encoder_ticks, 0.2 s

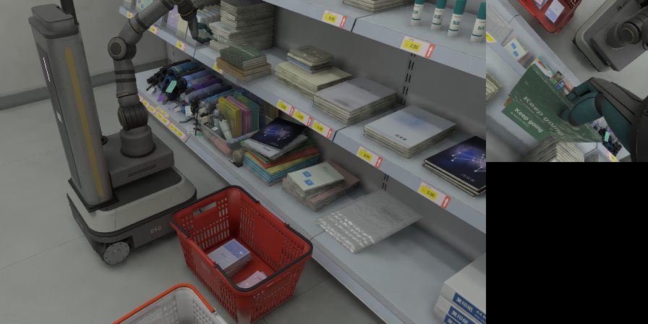R joints -84 29 -134 72 -137 -103 -31, 412 -47 802, 91 -2 -42, -42 1 -91, 5, tips 13 33 103, 17 50 105, 4 50 105. Torso joints 8. Base. Camera -511 -1551 1378, 48 67 -56, 81 -58 0
1098,2379,522,2870,485,880,1701,5,13,33,103,17,50,105,4,50,105,8,0,0,2048

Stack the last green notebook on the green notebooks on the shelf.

1063,2440,510,3013,552,1032,1649,1,15,50,95,17,41,102,4,45,103,8,0,0,2048
